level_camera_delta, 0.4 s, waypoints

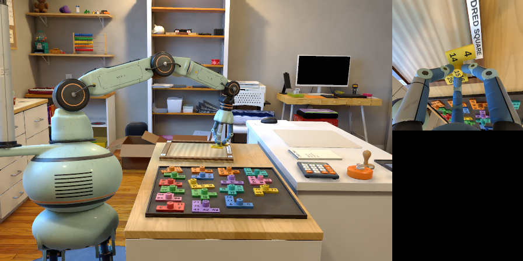R 118 400 1645, -15 99 -4, 67 7 -74, 17, tips 0 -17 146, 15 8 146, -14 8 146. Base. Camera 1197, 0 21 98, 100 -2 0

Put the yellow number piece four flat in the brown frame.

R500500499500500500485t500505498i495496497m504497498 B570476499
